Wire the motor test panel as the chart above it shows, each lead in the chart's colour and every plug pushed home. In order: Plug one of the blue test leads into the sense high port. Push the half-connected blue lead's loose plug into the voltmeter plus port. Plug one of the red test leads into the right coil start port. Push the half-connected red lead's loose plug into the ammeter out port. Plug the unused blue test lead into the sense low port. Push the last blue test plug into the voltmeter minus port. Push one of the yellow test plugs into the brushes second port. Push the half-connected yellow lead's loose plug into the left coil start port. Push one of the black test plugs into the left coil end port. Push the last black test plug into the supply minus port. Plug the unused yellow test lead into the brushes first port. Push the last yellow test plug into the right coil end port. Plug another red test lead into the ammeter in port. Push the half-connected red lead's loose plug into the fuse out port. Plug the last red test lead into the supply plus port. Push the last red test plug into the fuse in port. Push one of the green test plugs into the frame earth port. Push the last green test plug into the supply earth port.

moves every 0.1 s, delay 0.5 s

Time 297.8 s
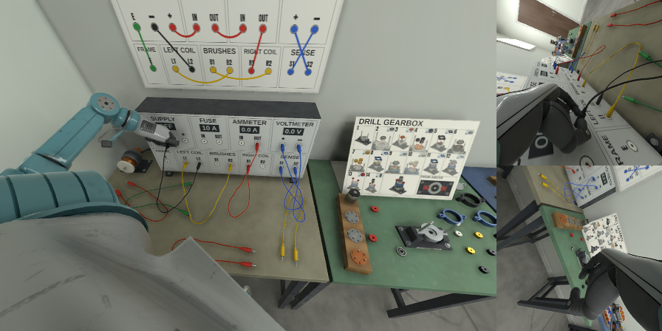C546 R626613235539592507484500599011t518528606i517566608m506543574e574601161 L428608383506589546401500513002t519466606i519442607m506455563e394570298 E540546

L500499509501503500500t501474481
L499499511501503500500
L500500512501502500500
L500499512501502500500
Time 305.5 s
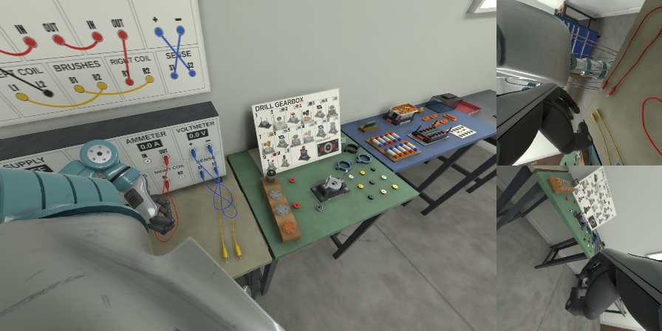C546 R626613235539592507484500599011t518528606i517566608m506543574e573601159 L449614314547585525455499589012t517472607i518434608m506456574e395580265 E540546

B504499475
B502499486
hold
hold
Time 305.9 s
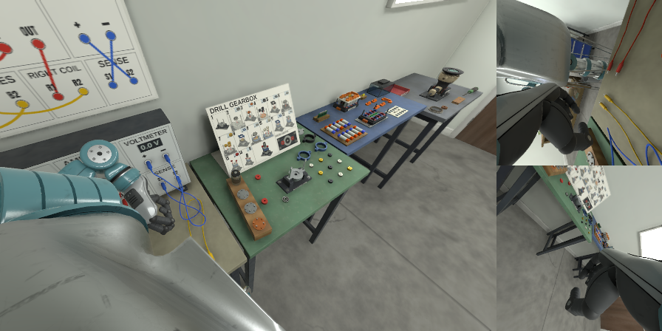C546 R626613235539592507484500599011t518528606i517566608m506543574e573601160 L449614314547585525455499589012t517472607i518434608m506456574e394580263 E540546

hold
hold
hold
hold
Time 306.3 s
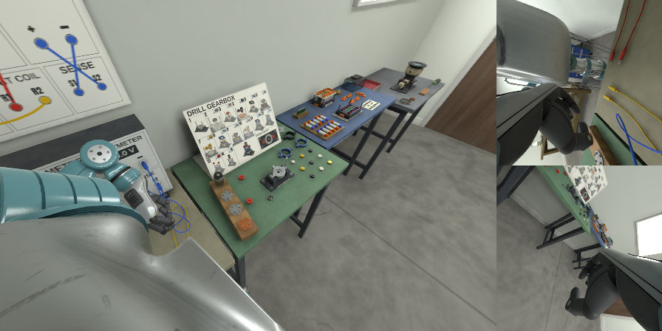C546 R626613235539592507484500599011t518528606i517566608m506543574e574601161 L449614314547585525455499589012t517472607i518434608m506456574e393580261 E540546

E501500
E516508
E545522
E578539
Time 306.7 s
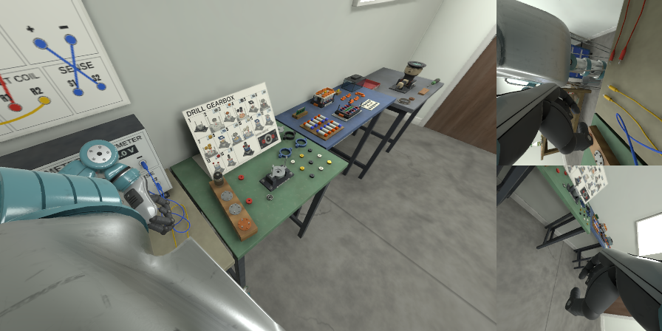C546 R626613235539592506484500599011t518528606i517566608m506543574e574601161 L449614314547584525455499589012t517472607i518434608m506456574e393580261 E540546

E601550
E606553
E590545
E559530
hold
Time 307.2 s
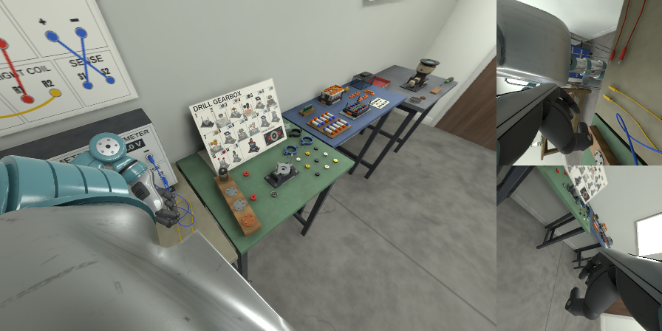C549 R626612222540592502495500600011t518528606i517566608m506543574e566600155 L458613320550584520465499594012t517472607i518434608m506456574e397579273 E546549

hold
hold
hold
hold
